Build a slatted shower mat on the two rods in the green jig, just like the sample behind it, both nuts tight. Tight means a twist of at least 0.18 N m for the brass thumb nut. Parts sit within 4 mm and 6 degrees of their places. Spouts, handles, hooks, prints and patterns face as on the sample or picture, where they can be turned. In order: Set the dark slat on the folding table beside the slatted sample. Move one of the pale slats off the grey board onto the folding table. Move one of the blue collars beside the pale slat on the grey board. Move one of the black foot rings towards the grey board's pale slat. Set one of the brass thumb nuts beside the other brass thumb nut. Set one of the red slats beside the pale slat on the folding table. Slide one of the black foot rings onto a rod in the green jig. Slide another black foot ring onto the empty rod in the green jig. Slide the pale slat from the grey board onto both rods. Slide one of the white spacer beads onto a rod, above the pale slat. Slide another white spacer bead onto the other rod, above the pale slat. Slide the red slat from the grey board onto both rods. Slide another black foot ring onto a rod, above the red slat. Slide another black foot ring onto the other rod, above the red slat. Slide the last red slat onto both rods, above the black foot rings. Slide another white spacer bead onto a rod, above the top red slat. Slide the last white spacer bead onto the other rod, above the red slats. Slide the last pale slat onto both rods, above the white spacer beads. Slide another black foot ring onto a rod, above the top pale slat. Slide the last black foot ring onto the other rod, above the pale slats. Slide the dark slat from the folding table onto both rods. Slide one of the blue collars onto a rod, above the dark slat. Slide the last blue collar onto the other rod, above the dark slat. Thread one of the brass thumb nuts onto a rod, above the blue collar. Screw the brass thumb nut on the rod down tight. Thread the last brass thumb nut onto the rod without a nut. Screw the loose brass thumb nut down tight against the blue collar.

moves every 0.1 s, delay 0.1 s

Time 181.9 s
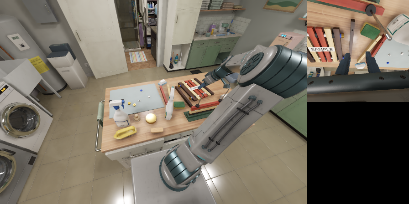C547 R584618396477593530415496447036e567531303 E486548

R454501525495506497500
R455505525494506497500
R455509525494506497500
R456514526494506496500
R458519526494507496500
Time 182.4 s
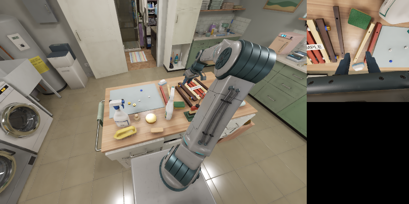C547 R560620410485596522410496457036e557532315 E486548

R461523526494507497500
R464527526494506497500
R467531526494506497500
R469534525494506497500
R472537525494506496500e485532538
